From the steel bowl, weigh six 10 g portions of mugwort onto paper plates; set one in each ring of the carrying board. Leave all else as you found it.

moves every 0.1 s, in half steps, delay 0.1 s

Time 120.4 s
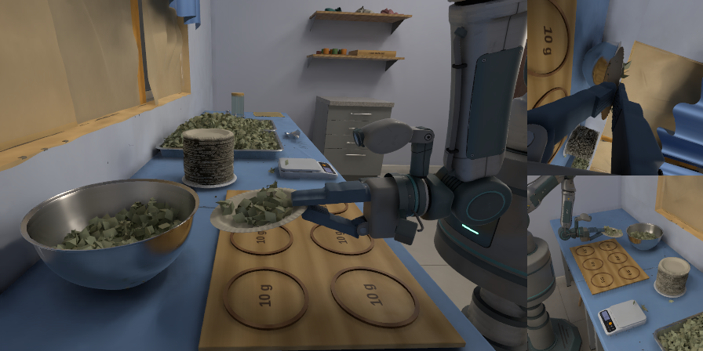C520 R512543352401510501490401500001e561444342

R521530456
hold
hold
R500496504
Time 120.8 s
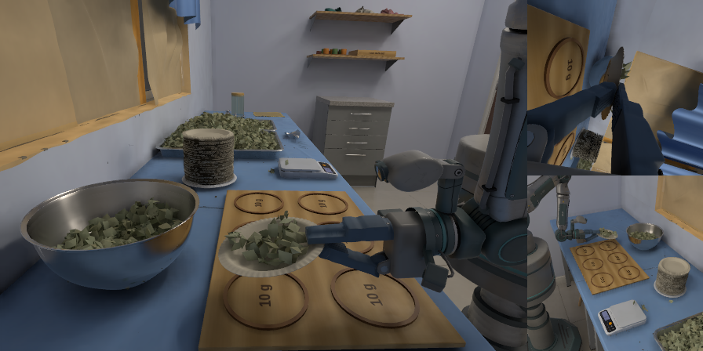C520 R516550342401510501490401500001e567451330

hold
hold
hold
R500498504
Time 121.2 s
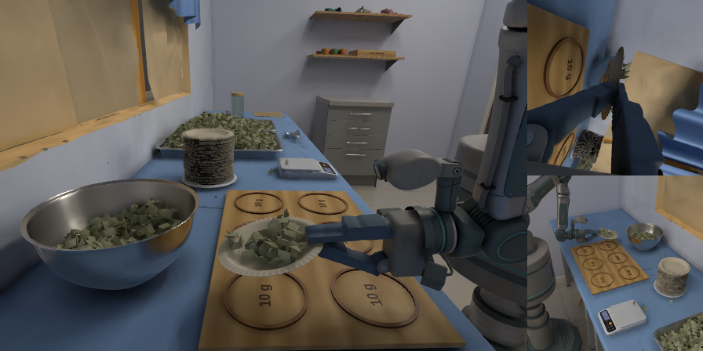C520 R516550342401511501489401500001e567451330

hold
hold
R502496502
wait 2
R496522500500500494500
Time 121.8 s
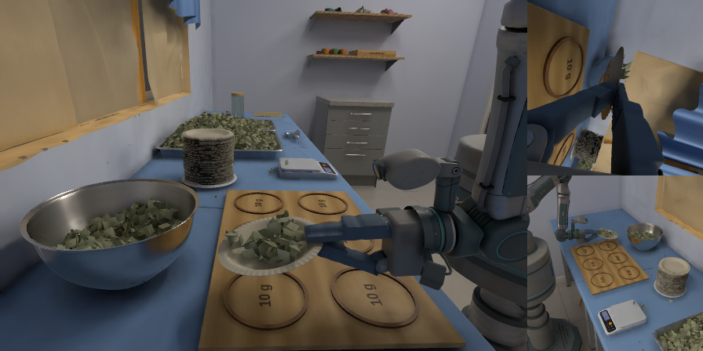C520 R516550343401511501489401500001e567451331

R490546500500500486500
R488560500500500482500
R490554500500500484500
R494542500500500490500
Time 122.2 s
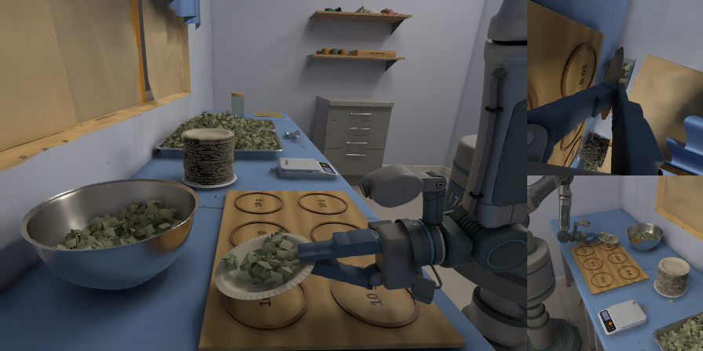C520 R514559342402519501481402500001e565453331

R498530500500500492510
R502516502500500484506
R504504502499500472516
R504496502499500464500
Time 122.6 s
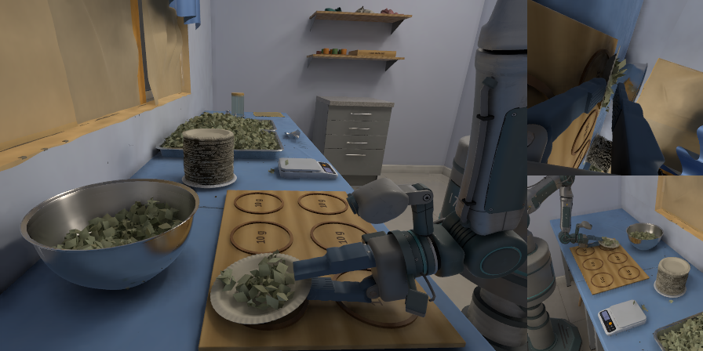C520 R513565342404528501472404500013e564456332

R500498502499498462518
R496500502499500462500
R494502502497500462504
R494506498497500464500
